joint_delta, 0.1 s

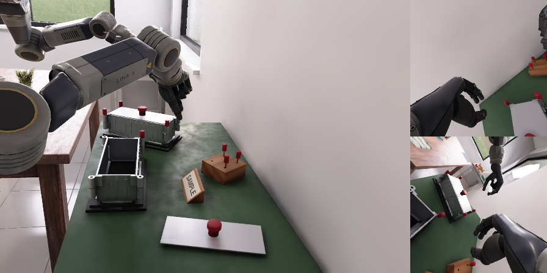R joints 35 54 -73 89 75 -55 -56, 530 -3 175, 38 17 -91, 1 98 19, 23, tips 15 28 124, 24 66 125, 6 65 125, -10 40 65, -22 40 58. L joints 87 51 -91 117 32 -49 24, 508 270 204, 39 -5 -92, -92 11 -39, 20, tips 15 -29 125, 24 -64 126, 7 -64 126, -10 -40 66, -21 -39 60. Torso joints 678. Base. Camera 421 -765 426, 22 90 -38, 98 -20 8

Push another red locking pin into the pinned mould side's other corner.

R486517526419527517451501t500500500i500500500m500500500r500500502l500500500 L500500500500501500500499t500500500i500500500m500500500r500500500l500500500 B500500500
